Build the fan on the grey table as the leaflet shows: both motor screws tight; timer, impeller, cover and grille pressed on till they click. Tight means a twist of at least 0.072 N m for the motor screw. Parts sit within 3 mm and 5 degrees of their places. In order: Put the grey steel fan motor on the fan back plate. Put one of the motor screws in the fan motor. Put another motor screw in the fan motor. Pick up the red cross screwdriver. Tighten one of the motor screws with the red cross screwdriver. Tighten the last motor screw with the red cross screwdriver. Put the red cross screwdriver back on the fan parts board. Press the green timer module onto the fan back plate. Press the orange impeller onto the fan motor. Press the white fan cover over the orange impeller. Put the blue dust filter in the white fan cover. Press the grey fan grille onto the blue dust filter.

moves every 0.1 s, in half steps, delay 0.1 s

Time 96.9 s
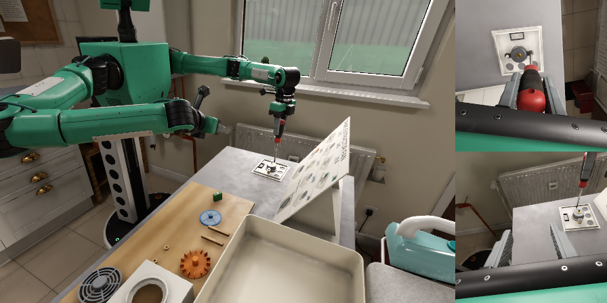C528 R492576431539547579590500456056e382550361 L555591462501600500573499569033e513541546

R497496505498500498500 L496486503500466498500
L497488505500436498500
L497494507500410498500
L501498504500400500500
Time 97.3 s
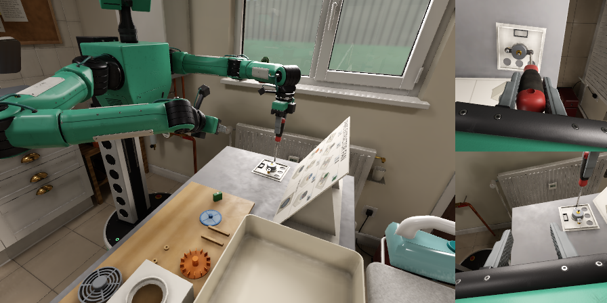C528 R492576432539547579590499456056e382550361 L555589462501600500542499591033e513540546

L499500506498400500500e499514496
L497498507498400500500
L499498506500398500500
L497498505500398500500
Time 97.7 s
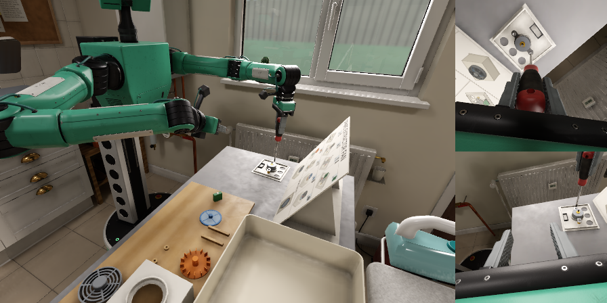C528 R492576431539547579590499456056e382549361 L556590463500600500466500594033e513542547

L492498503500406498500
L494498503500442498500
R498498502 L498498502500480500500
hold
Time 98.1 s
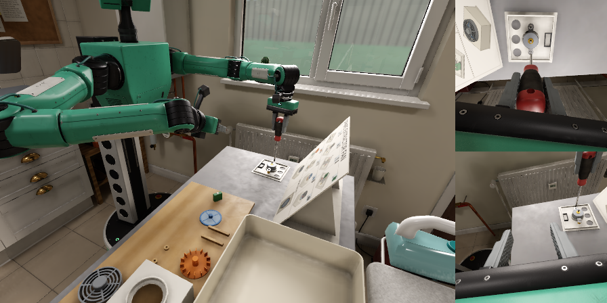C528 R492576431539547579590499456056e382549361 L555590463501600500422501562033e513542547

hold
L500502502500484500500
L500508502500470500500
L498514502500480500500
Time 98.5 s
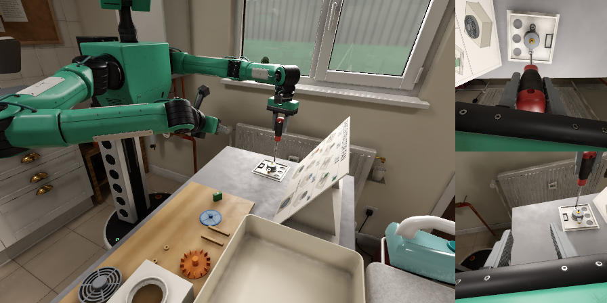C528 R492576431539547579590499456056e382549361 L555590462500600500418500558033e513542547

L498518502500498500500
L499518504500532500500
L499518504500562500500
L503518504500566502500
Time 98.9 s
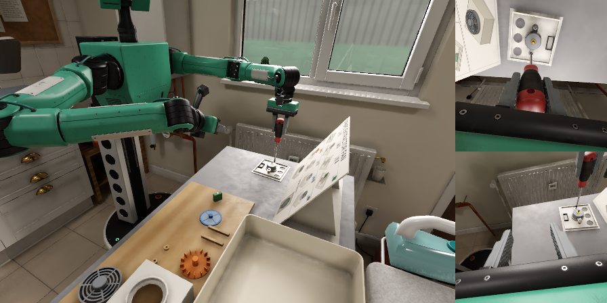C528 R491576432539547579590499456056e382549361 L555591462501600500419501559033e513543547

L503516504500558502500
L499516504500554500500
L501516504500552500500
L501516504500552500500
